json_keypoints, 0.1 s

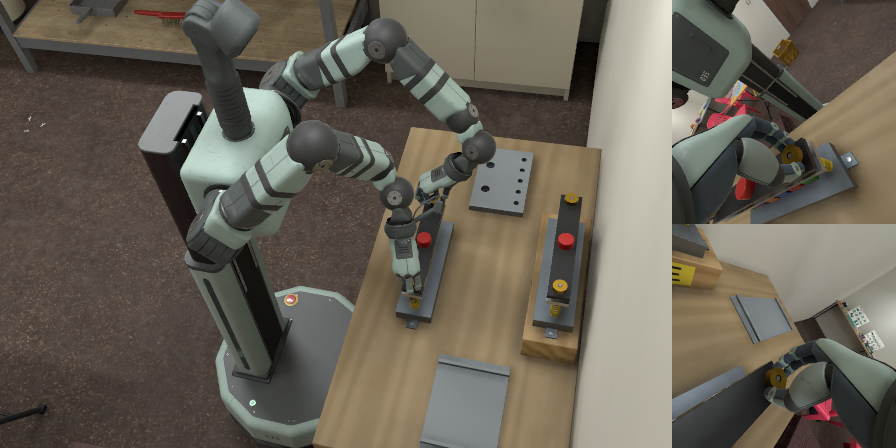R 435 -119 131, 0 1 -100, 32 -95 -1, 19, tips 12 22 104, 21 54 105, 5 53 105, -8 36 47. L 436 106 134, 1 0 -100, 97 24 1, 20, tips 13 -22 104, 20 -55 105, 5 -55 105, -8 -36 47. Base. Camera 685 -955 1461, -27 56 -78, 95 28 -13
{"right": {"points": [435.0, -120.4, 250.9, 428.7, -100.9, 131.0, 441.3, -138.1, 130.7], "thumb": [11.7, 21.8, 104.3], "index": [20.7, 54.1, 105.5], "middle": [5.0, 53.1, 104.8], "ring": [-8.3, 36.2, 47.2]}, "left": {"points": [435.3, 105.8, 253.6, 455.9, 110.9, 133.8, 416.9, 101.1, 133.4], "thumb": [13.0, -22.2, 104.3], "index": [20.0, -54.8, 105.1], "middle": [5.4, -55.1, 105.3], "ring": [-8.2, -35.6, 46.8]}, "base": [0.0, 0.0, 0.000]}

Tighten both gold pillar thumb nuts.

{"right": {"points": [435.7, -118.2, 251.3, 431.4, -105.7, 131.4, 439.7, -128.9, 131.2], "thumb": [13.7, 27.3, 103.3], "index": [19.7, 50.6, 104.5], "middle": [5.0, 51.1, 104.3], "ring": [-8.2, 36.3, 47.2]}, "left": {"points": [435.1, 106.1, 254.0, 448.3, 109.6, 134.1, 423.8, 103.1, 133.9], "thumb": [13.0, -27.1, 103.3], "index": [19.5, -52.8, 104.6], "middle": [5.4, -52.5, 104.3], "ring": [-8.2, -35.7, 46.7]}}
